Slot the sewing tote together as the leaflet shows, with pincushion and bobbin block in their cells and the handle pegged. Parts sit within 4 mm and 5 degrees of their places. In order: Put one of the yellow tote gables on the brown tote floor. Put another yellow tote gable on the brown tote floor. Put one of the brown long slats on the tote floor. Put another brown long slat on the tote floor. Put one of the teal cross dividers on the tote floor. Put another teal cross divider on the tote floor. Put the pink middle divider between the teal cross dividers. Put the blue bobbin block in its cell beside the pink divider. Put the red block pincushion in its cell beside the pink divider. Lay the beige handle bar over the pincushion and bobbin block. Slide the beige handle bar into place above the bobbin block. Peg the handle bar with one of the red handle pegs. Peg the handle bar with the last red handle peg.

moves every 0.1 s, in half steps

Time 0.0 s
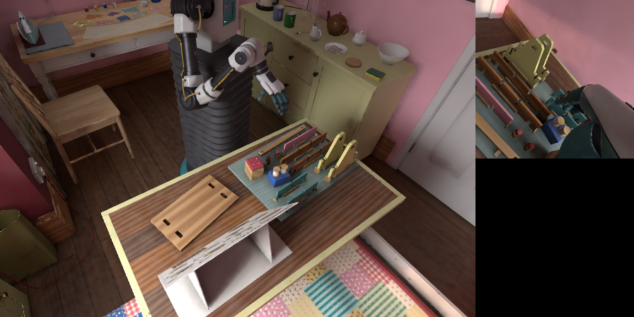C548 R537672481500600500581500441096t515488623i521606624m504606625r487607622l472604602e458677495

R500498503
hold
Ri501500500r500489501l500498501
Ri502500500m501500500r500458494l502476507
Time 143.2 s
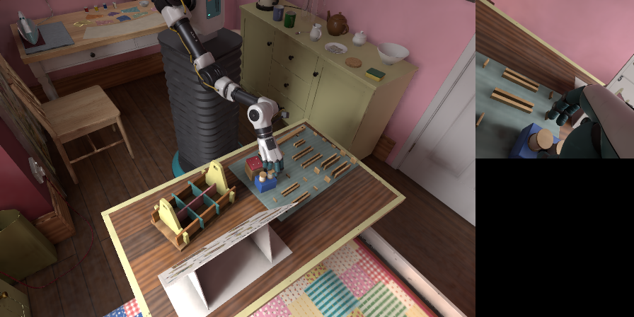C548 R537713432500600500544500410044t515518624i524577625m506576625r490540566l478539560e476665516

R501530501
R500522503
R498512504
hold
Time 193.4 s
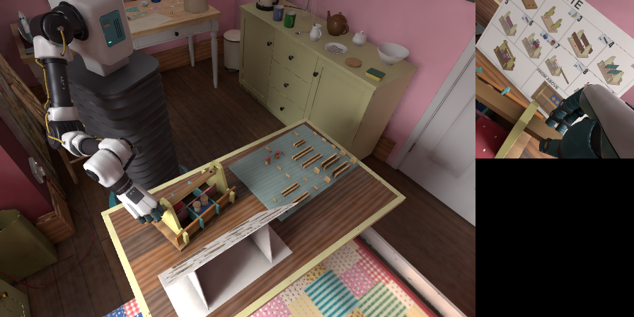C548 R439697370510598515581501441015t517533627i522563627m503561627r490540566l479539560e357670430

R497496503503500497500
hold
hold
hold
R500494503503498497500
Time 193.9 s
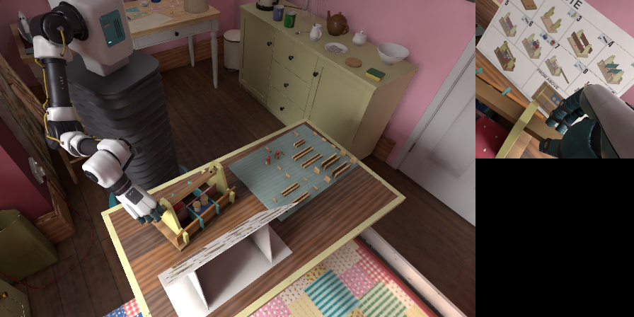C548 R438697370510598515581500441015t517533627i522563627m503561627r490540566l479539560e356670429

R499494501504498496500
hold
hold
R500496503
hold
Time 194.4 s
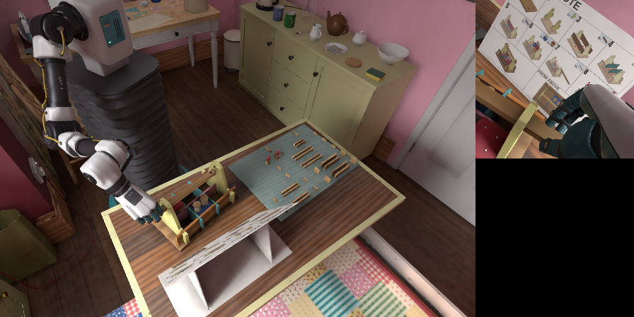C548 R438697370512598517581500442015t517533627i522563627m503561627r490540566l479539560e355669429

hold
R499496501504498496500
R499496501507498493500
R497496500506500495500
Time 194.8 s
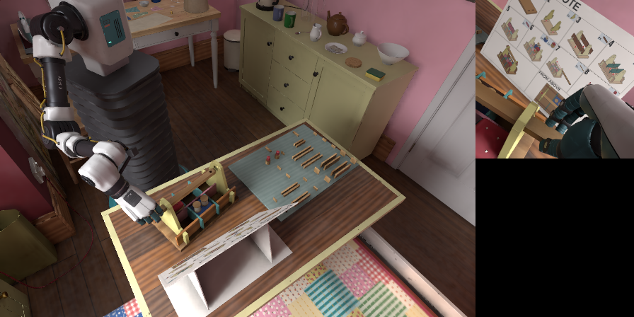C548 R438697370514597520582500443015t517533627i522563627m503561627r490540566l479539560e354668428

hold
R498494504501500499500
hold
hold
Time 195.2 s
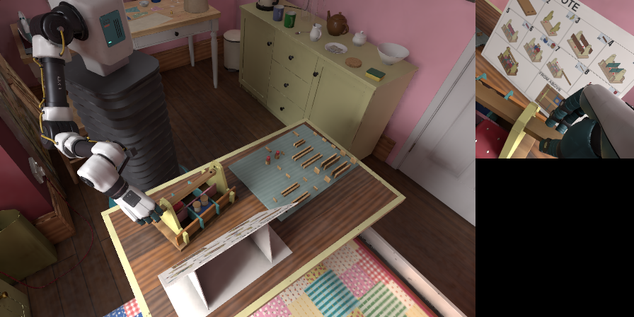C548 R438697370515597521582500442014t517533627i522563627m503561627r490540566l479539560e354668427

R500496503
hold
R500496503501500499500
R499496501506500495500
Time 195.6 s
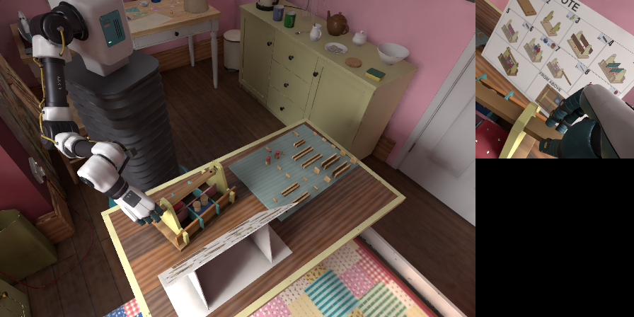C548 R438697370516596521582500442015t517533627i522563627m503561627r490540566l479539560e354668427

R497496500507500493500
hold
hold
hold
R500496503503500497500
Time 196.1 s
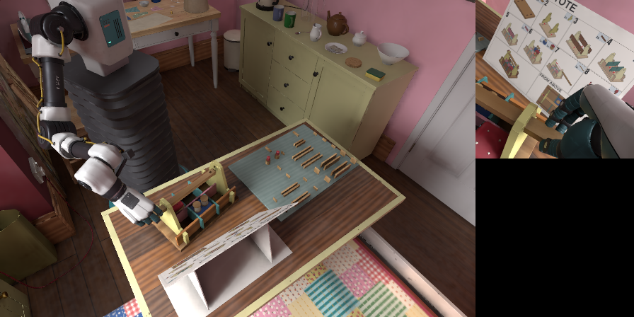C548 R438697370518595524582499442015t517533627i522563627m503561627r490540566l479539560e352667426

R500498503506500495500
R497498503506500495500
R497496503
hold
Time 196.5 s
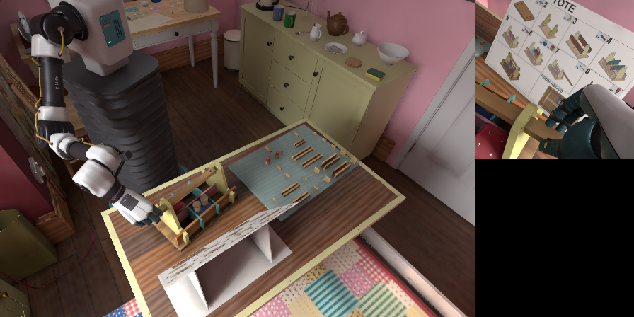C548 R438697370521594527582499442015t517533627i522563627m503561627r490540566l479539560e351667426

hold
R501496504501500499500
hold
R500496503501498499500
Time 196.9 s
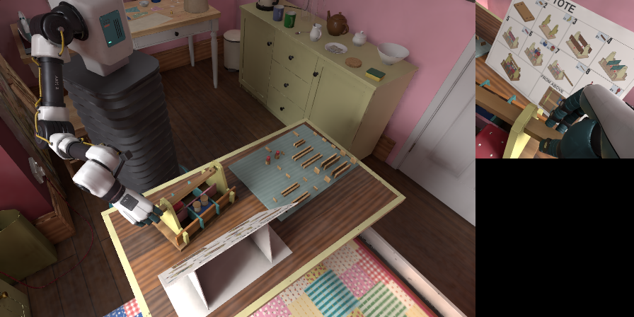C548 R438697370521594527582499442015t517533627i522563627m503561627r490540566l479539560e351667426

hold
hold
hold
R500494503501500499500
hold
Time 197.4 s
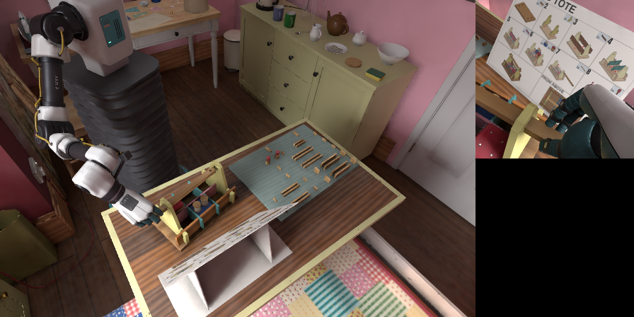C548 R438697370521594528582499443015t517533627i522563627m503561627r490540566l479539560e351666425

R499494501
R497496503501500499500
hold
hold
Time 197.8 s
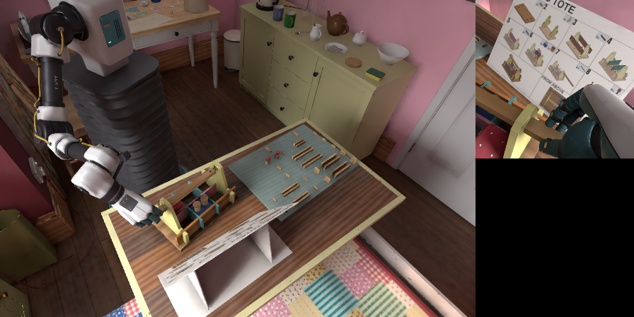C548 R438697370522593529582498443015t517533627i522563627m503561627r490540566l479539560e350666425

hold
R500496503502500496500
R500498503503500494500
hold
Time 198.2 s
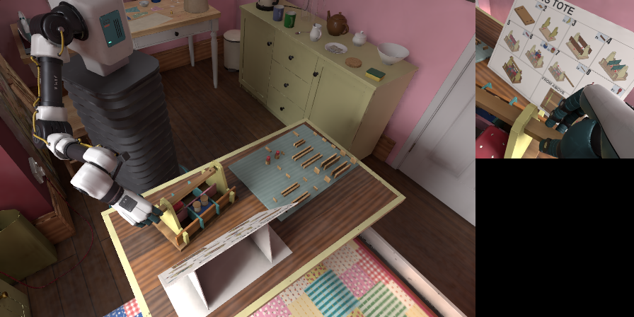C548 R438697370524592530582497443015t517533627i522563627m503561627r490540566l479539560e350666425

hold
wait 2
R501496504
R503496506
R504496510
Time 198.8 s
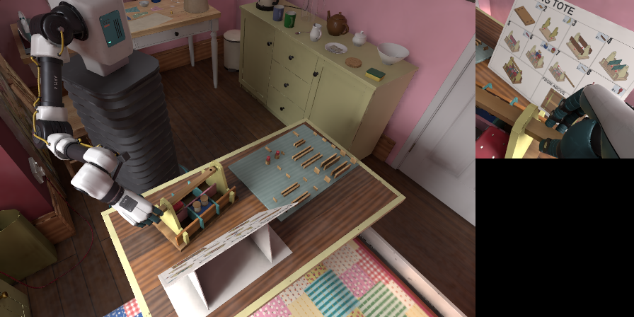C548 R439697371524592530582497443015t517533627i522563627m503561627r490540566l479539560e350666425

R505496511
R507496513
R508496512
R508496512
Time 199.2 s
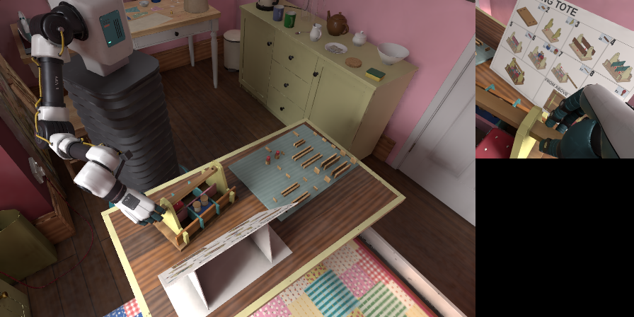C548 R440697372524592530582497443014t517533627i522563627m503561627r490540566l479539560e351667426

R507496510
hold
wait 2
R499496501t500512497i500493498m501495498
Rt499500500i500499500m500499500
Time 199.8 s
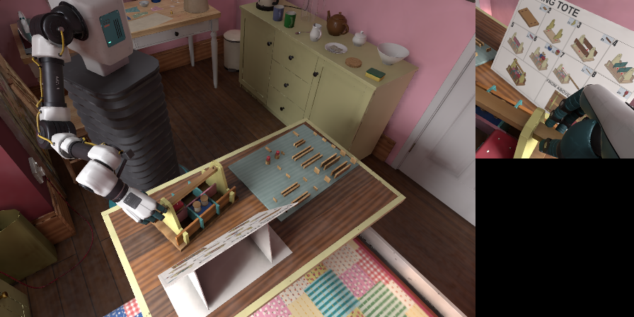C548 R441697373524592530582497443015t517533627i522563627m503561627r490540566l479539560e351667426

R497496500t500498500i499502500m500502500
R494496500499500501500t500496500i499504500m499504500
R487498493490500510500t499490498i500509499m500510499
R482500484480500519500t498493498i501505499m502507499
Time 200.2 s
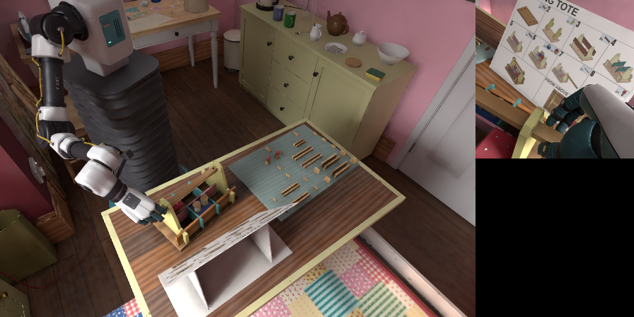C548 R440697372522593528582498443026t517527627i521568627m502566627r490540566l479539560e351667426

R481500480475500523500t498498498i502499499m503501499
R482500484477500522500t499502499m503497499
R489500491484500515500t499503499i501497499
R496498498
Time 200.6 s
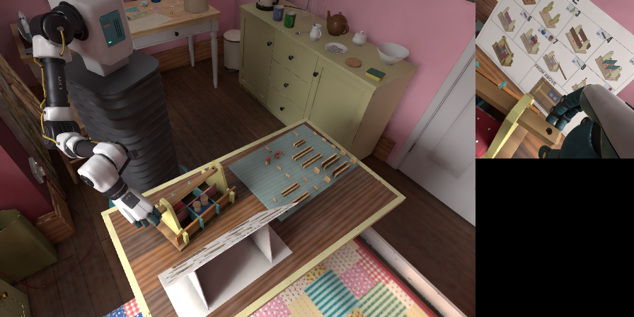C548 R436698368509599514582501443027t515526624i523567626m506567626r490540566l479539560e355669428

Ri500499500
R499496501t500501500
Rm500499500
hold
Rt500504500i500494499m500495500
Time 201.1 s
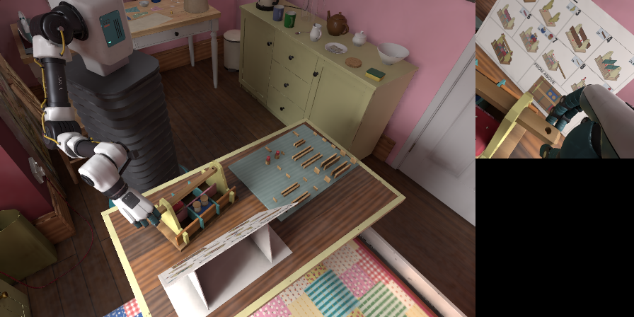C548 R436698367508599513582501443024t515528624i523566626m506566625r490540566l479539560e355669428

R499496501m500495500
Rt500504500i500499500
R497498500t500502499i500498499m500499499
R501498507t500506498i499496498m500498498r500500498l500500498
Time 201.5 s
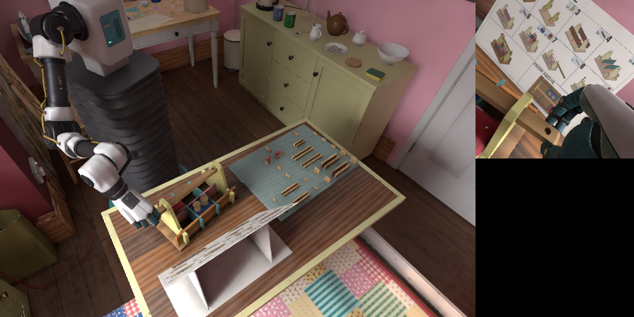C548 R435699367508599513582501443018t515530624i524564625m506563625r490540566l479539559e355669428

R509496516t501508498i499494498m500497498r500500497l501500497
R516496523r500500497
R520496525m500497499r500500497l501501497
R519496526r500500497
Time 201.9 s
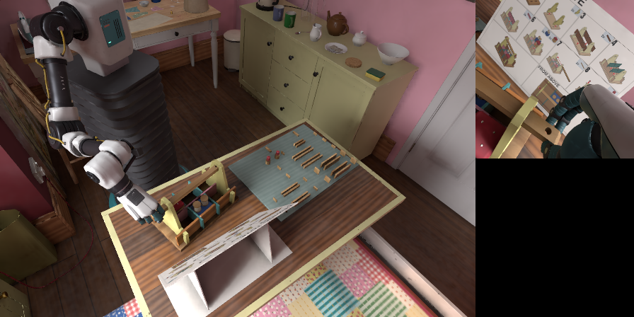C548 R439699371508599513582501443017t515532624i523564625m506562625r490540562l479540556e357670430

R518496525r500500497l500500498
R512496519r500500497l500500498
R507496510
Rr500501497l500501498
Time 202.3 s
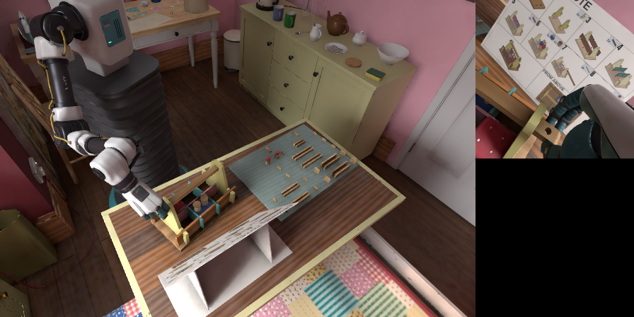C548 R441698373508599513582501443017t515532624i523564625m506562625r490540559l479540553e360672432

hold
hold
R503496509t500507498r499501499l500501499
R507496513
hold
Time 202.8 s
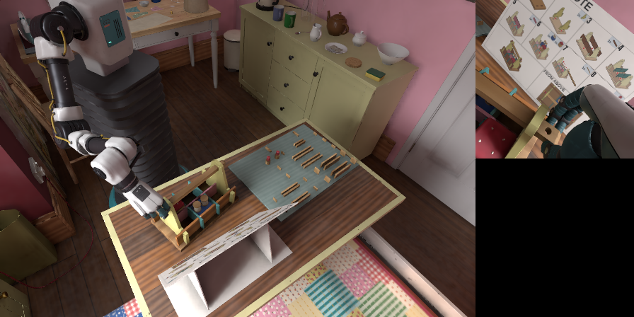C548 R442699374508599513582501443017t515532624i523564625m506562625r490542557l478542551e360672433

Rr500502499
R497496500
R494496497
hold
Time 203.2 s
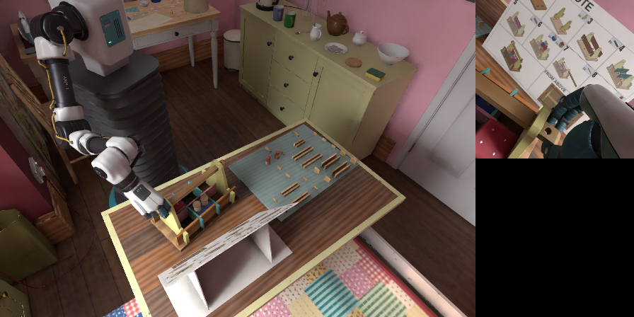C548 R442699374508599513582501443017t515532624i523564625m506562625r490543556l478542551e360672433

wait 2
Rt500505498i500495499
R500494503t500502500i500498500m500499500
Rt500499500i500501500m500501500
R497488503t500497500i500503500m500503500
R497470503t500496500i500504500m500504500
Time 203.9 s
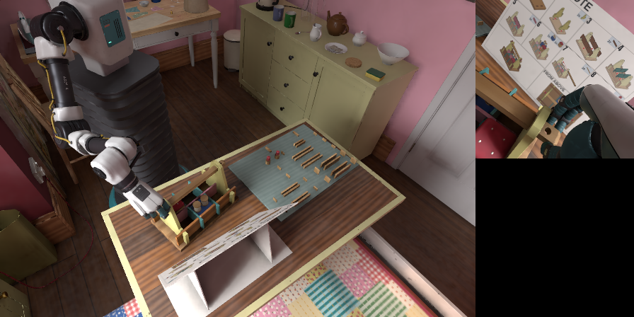C548 R441698374508599513582501443020t515530624i524566625m506564625r490543556l478542551e360672432

R500448503t500497500
R500432503t500498500m500502500r500499501l500500501
R500430503t500498500m500502500r500498503l501498503
R500454503r500497504l501497504
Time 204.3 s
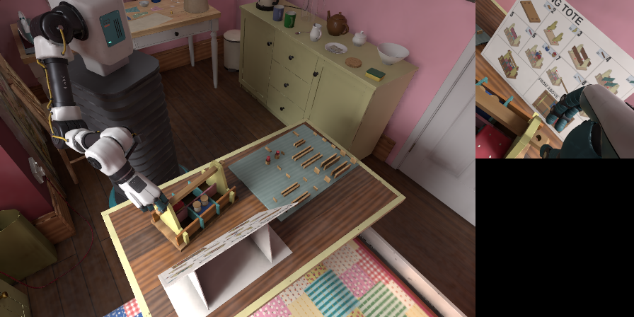C548 R441687374508599513582501443027t515527624i524569625m506567625r490542557l478541552e361669429

R501478504r500499506l501497504
Rm500501500r500499504l500500505
R500496503t500499500
Rr500500502
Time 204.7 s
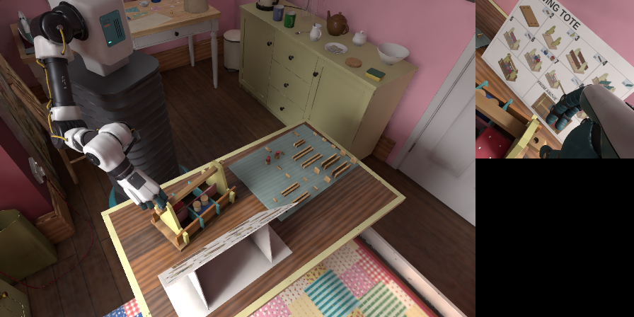C548 R441685374508599513582501443028t515526624i524569625m506569625r490540563l479539558e361668428

Rt501498501i500502501m500499500l500500501
Rt500491502i498511502m499492496
Rt500478502i496524501m499479478r500500501
Rt500470499i496530498m500479463r500500501
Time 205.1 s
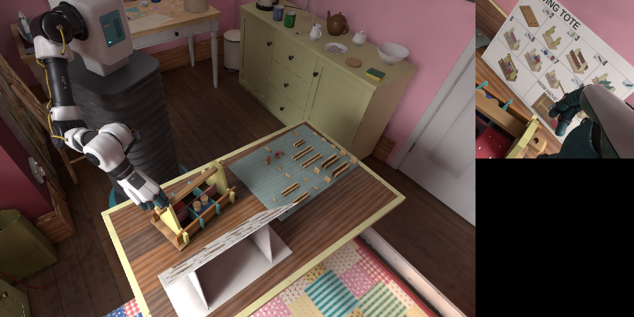C548 R441685374508599513582501443046t515509626i521587628m506552609r490540565l478539559e361668428

Rt500473497i496524496m499488462r500500502
Rm501495477
Ri496504498m501499489
Rm501499494
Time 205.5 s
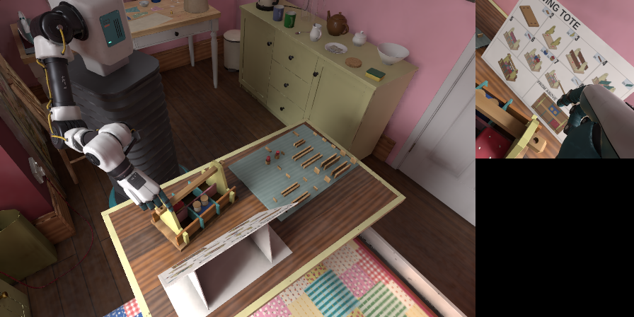C548 R441685374508599513582501443072t515488623i516605624m506544577r490540566l478539559e361668428

hold
hold
hold
B501506502
B504516505
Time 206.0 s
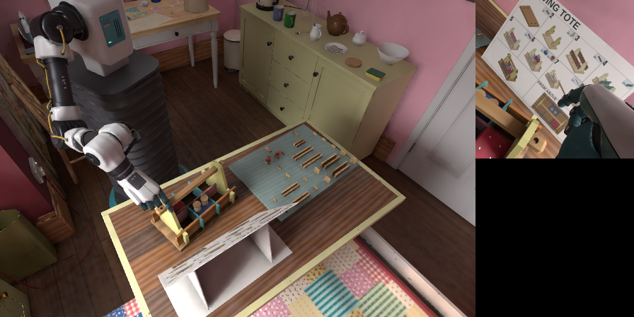C548 R442685374508599513582501443072t515488623i515605623m507544574r490540566l478539559e362668429

B506528509
B509539513
B511548516
B512556518
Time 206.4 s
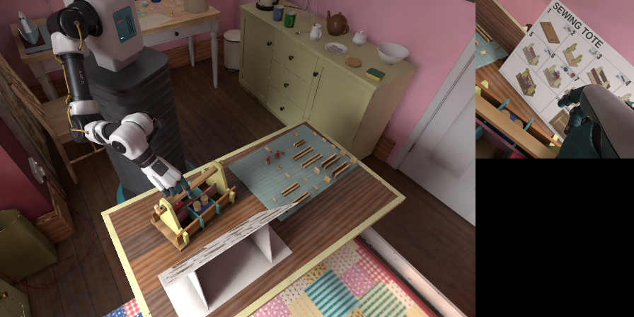C548 R458684389508599513584501446072t515488623i515605623m507544574r490540566l478539559e376669440

B513562520
B514565522
B514565522
B513564522
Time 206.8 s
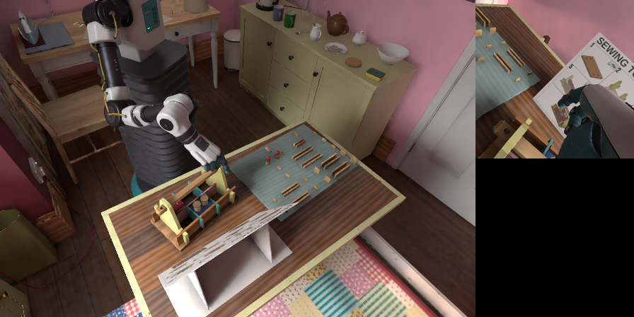C548 R485685414507599514587501451072t515488623i515605623m507544574r490540566l478539559e400669461

B512561520
B512555519
B510547516
B508539513
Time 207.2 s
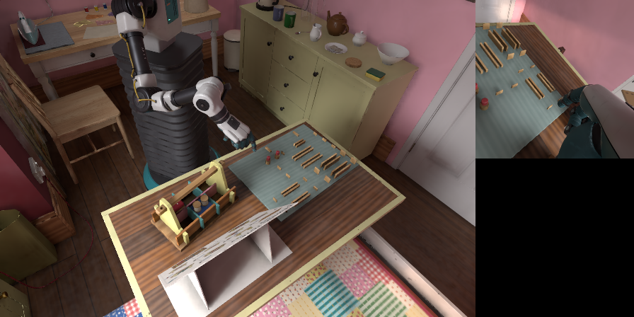C548 R507685439506599514590501456072t515488623i515605623m507544574r490540566l478539559e419668479

B506528509
B504516505
hold
hold
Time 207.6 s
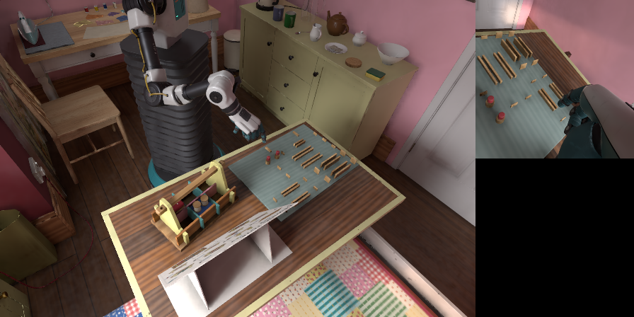C548 R514685447505599514591501458072t515488623i515605623m507544574r490540566l478539559e425668486

hold
hold
hold
R501494507
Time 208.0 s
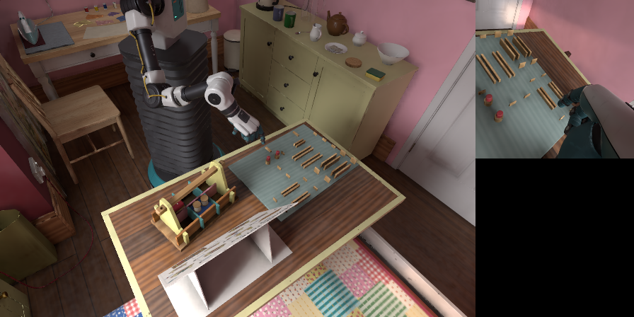C548 R514685446506599515591501458072t515488623i515605623m507544574r490540566l478539559e425668486

R500496503
R497498500
hold
hold
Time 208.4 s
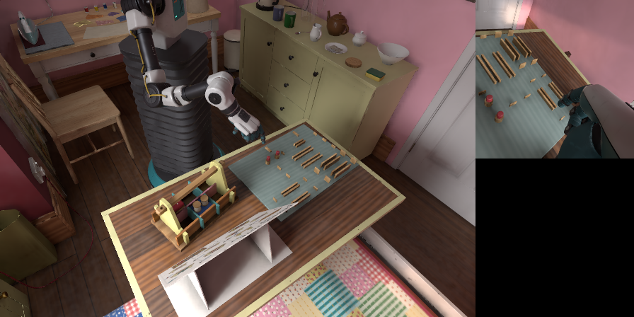C548 R514685446506599514591501458072t515488623i515605623m507544574r490540566l478539559e425668486

R518514516499508501500t500503501i499495502
R539532532496516504500t500511501i499481502
R558550547493522504500
R568558552491524505500t500512500
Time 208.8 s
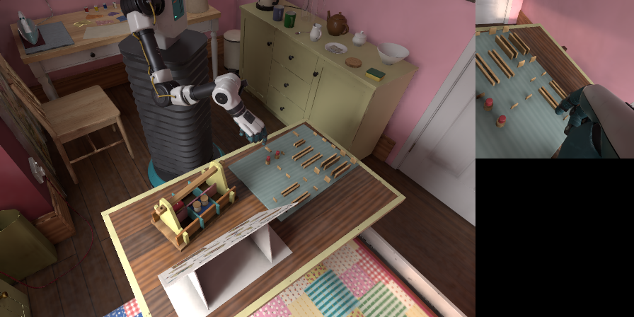C548 R520691450505599512586502450054t515498624i514589626m507544574r490540566l478539559e434672496

R572562553491526505500t500511500i500489500
R573564555491528505500t500513500i500488500
R572562553490528504500t500513500i500488500
R571562554490528504500t500511500i500494500
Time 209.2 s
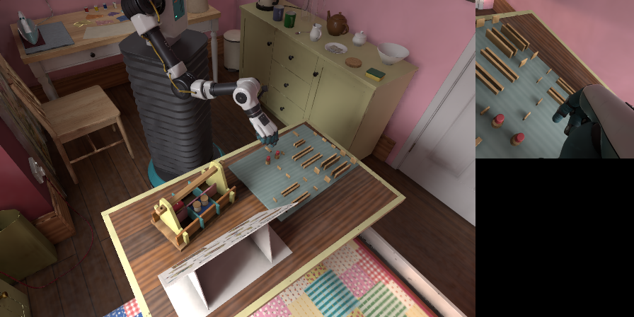C548 R534704460503600506576502435032t515512624i514575625m507543574r490540566l478539559e448674514

R565556551490526504500t500510500i500494500
R559550546493522504500t500509500
R547540538493518504500t501508499i502487498m500500499r500500499
R535530528494514503500t500502500i500498500m499500500r500500499
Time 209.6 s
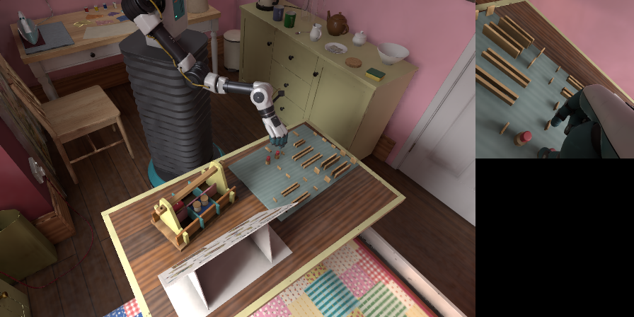C548 R546715469500600501564501424016t515524624i515567625m507543574r490540566l478539559e459669524

R519514518t501510498i501490498m500500499
R507502507t500500501i499505501m500500501r500500501
hold
hold
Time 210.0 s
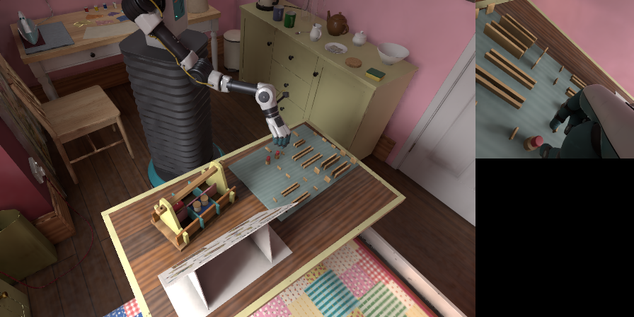C548 R549717470500600500562500421014t515527625i515567625m506543574r490540566l478539559e462667525

Rt500498500i500502500
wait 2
R499498501
hold
R499496501
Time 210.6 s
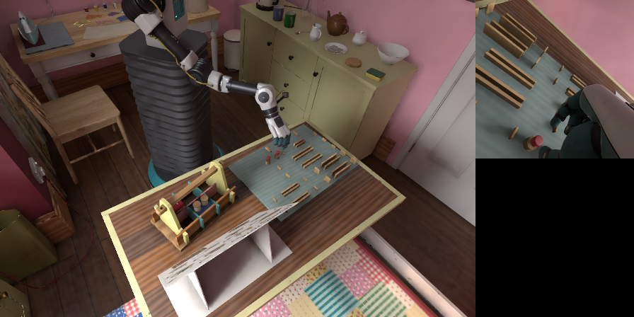C548 R549717470500600500562500422017t515525625i515569625m506543575r490540567l478539559e462667525

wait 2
R499496501
R500510500
R500534497
R500548497
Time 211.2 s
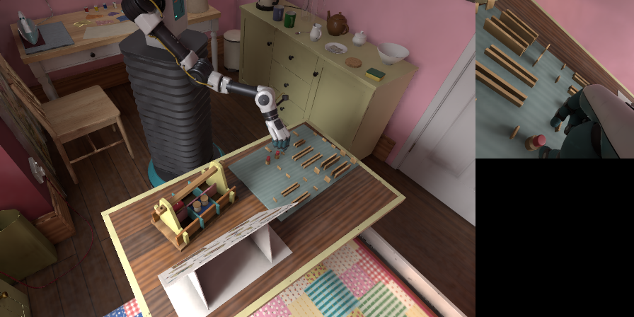C548 R549722470499600500562500422017t515525625i515569625m506543575r490540567l478539559e462667524

R500544497
R500528500
hold
R498500504
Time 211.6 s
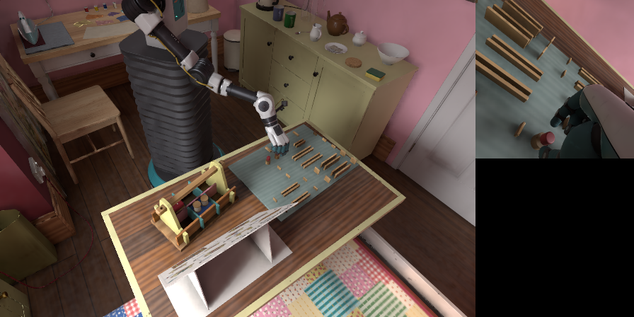C548 R549727469499600500562500422017t515525625i515569625m506543575r490540567l478539559e463666523

hold
hold
hold
R499498501t500506500i500495500
hold
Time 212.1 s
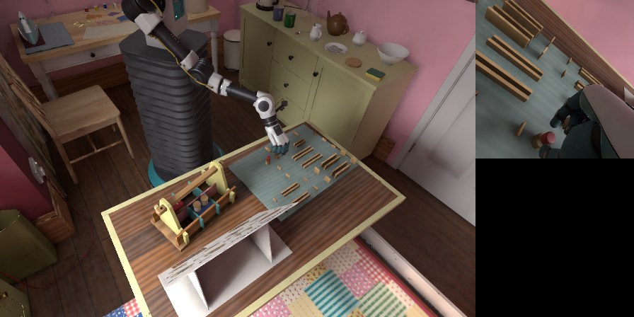C548 R549727469500600500562500422015t515526625i515568625m506543575r490540567l478539559e463666523

R499500501t500506500i500495500
Rt500505500i500495500
Rt500505500i500495500
R499498501t500501500i501494500
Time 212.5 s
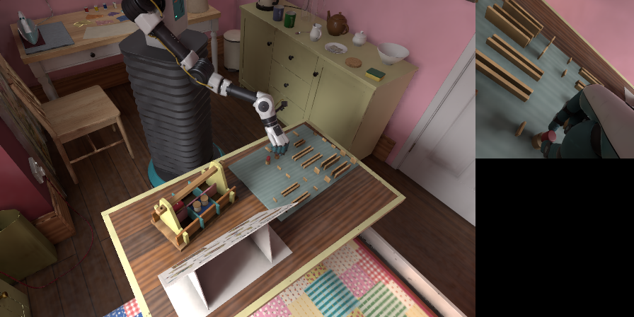C548 R549728469500600500562500422005t515532625i515561626m506543575r490540567l478539559e463666523

R499500501i501494500
Rt500506498i500496498m500500499r500500499
Rt501512497i501493497m500500497r500500497l501500498
R498498504t502516495i502490496
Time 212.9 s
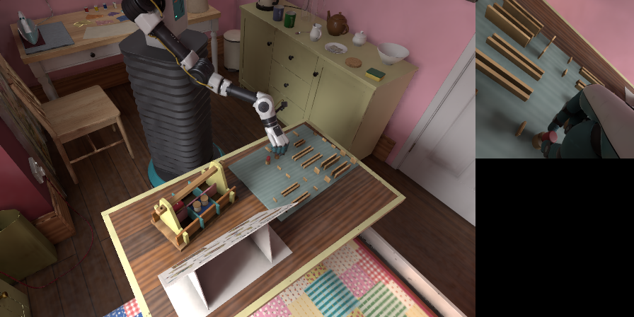C548 R549728469500600500562500422004t515533625i516559625m506544573r490540565l479539558e463665523

Rt501514496m500500497r500500497l501501497
Rm500500497r500500497
Rt501512496m500500497r500500497l500500498
R499486501m500500497r500500497l500500498
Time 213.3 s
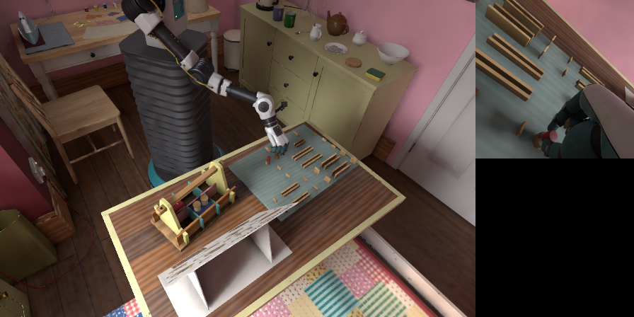C548 R549728469500600500562500422003t515534624i516559625m507544569r490540561l479540555e463666523

R499468501
R500452503m500500497r500500497l500501498
R500446503
R498456504m500500497r500501498l500501498
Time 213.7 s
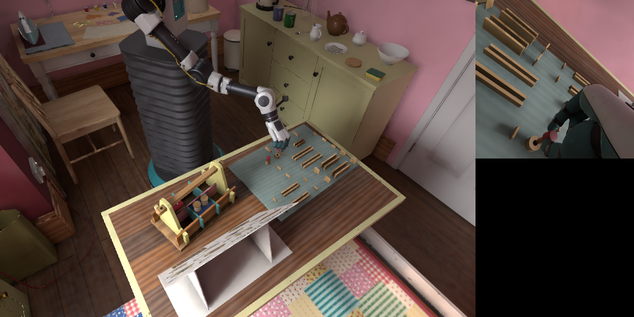C548 R549720469500600500562500422003t515534624i516559625m507544566r490540558l479541553e462667524

R497474503
Rt502512496m500501498r499501499l500501498
hold
Rt502512497m500501498r500501499
